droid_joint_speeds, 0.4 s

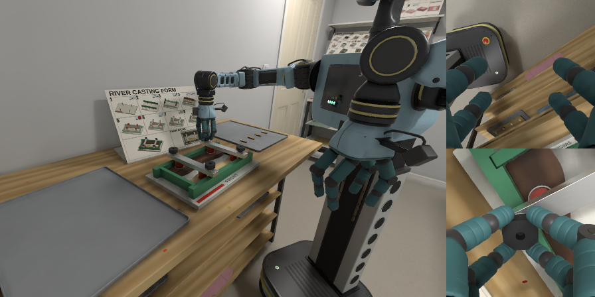R joints 72 66 -74 103 83 -91 -56, 470 -318 98, 0 0 -100, -3 100 0, 10, tips 19 -13 130, 19 13 130, -19 12 130, -19 -12 130. L joints 96 67 -87 124 -84 95 45, 394 237 171, 0 0 -100, 98 -22 0, 56, tips 19 36 131, 19 -36 131, -19 -36 131, -19 36 131. Torso joints 709. Base. Camera 712 421 376, -37 -84 -39, -92 39 4

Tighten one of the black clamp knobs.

[0.02, 0.00, -0.01, -0.01, 0.00, -0.01, 2.02, 1.00, 0.000, 0.011, -0.005, 0.000, -0.018, -0.008, 0.000, -0.022, -0.010, 0.000, 0.019, -0.010, 0.00, 0.00, 0.00, 0.00, 0.00, 0.00, 0.00, 0.50, 0.000, 0.000, 0.000, 0.000, 0.000, 0.000, 0.000, 0.000, 0.000, 0.000, 0.000, 0.000, -0.001, 0.000, 0.000, 0.000]
